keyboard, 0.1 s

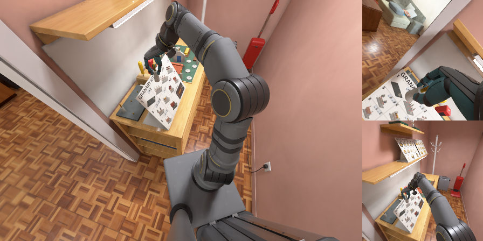R -114 334 462, 1 100 0, -98 0 17, 14, tips 13 26 105, 18 52 105, 3 53 105. Base. Head -15 58. Camera 716, 0 85 53, 100 0 0

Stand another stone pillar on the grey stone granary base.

> x14 B 4 31 -3.4
